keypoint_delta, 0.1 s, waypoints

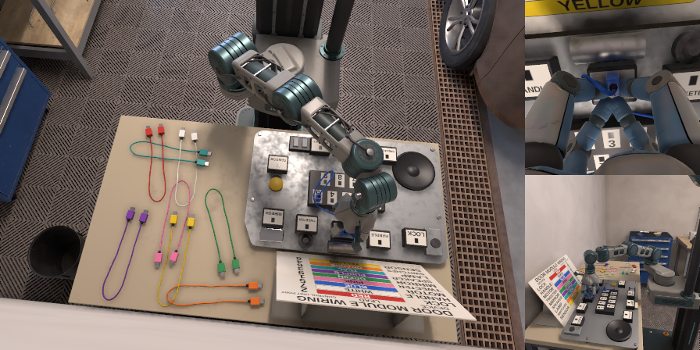R 246 1007 255, -3 100 -5, -58 2 82, 5, tips 0 -16 155, 20 0 157, 0 9 151, -9 0 151. Base. Camera 1074, 1 93 38, 100 -1 0

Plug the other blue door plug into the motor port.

R501509500497501506503500497t500519489i466500477m500479485r521500485 B500500500
